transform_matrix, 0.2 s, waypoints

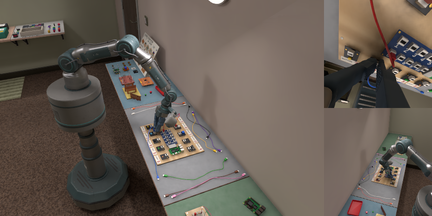R 263 -523 42, -43 6 -90, -19 -98 2, 5. Base. Camera -499 -1428 1063, 54 60 -58, 73 -68 -3
matrix: 0.884 -0.190 -0.427 0.263 -0.180 -0.982 0.065 -0.523 -0.431 0.020 -0.902 0.042; gripper: 0.005
base: 0.000 0.000 0.000

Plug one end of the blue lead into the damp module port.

matrix: 0.885 -0.190 -0.426 0.263 -0.180 -0.982 0.064 -0.523 -0.430 0.020 -0.903 0.058; gripper: 0.007
